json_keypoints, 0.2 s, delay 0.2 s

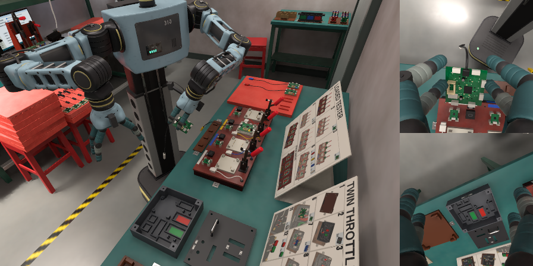R 418 -360 257, 0 0 -100, 0 100 0, 112, tips 19 -66 131, 19 66 131, -19 66 131, -19 -66 131. L 371 -119 201, -44 -25 -86, -51 86 1, 47, tips 19 32 131, 19 -31 131, -19 -33 131, -19 32 131. Base. Camera 981 -472 707, -62 46 -64, 62 78 -5
{"right": {"points": [418.0, -360.3, 377.5, 417.8, -426.0, 257.4, 417.8, -294.3, 257.5], "thumb": [18.6, -65.8, 131.2], "index": [18.6, 65.7, 131.2], "middle": [-18.6, 65.7, 131.2], "ring": [-18.6, -65.7, 131.2]}, "left": {"points": [424.2, -88.6, 304.4, 354.3, -89.9, 201.3, 388.1, -147.4, 200.7], "thumb": [18.6, 31.6, 131.0], "index": [18.6, -31.3, 130.7], "middle": [-18.6, -32.5, 131.2], "ring": [-18.6, 32.4, 131.2]}, "base": [0.0, 0.0, 0.000]}

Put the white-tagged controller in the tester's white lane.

{"right": {"points": [417.8, -360.1, 377.5, 417.7, -425.8, 257.4, 417.7, -294.1, 257.6]}, "left": {"points": [479.6, -61.1, 242.8, 438.6, -50.1, 125.7, 472.8, -107.8, 127.5], "thumb": [18.6, 31.1, 131.1], "index": [18.6, -31.6, 130.8], "middle": [-18.6, -19.5, 128.3], "ring": [-18.6, 19.5, 129.2]}}
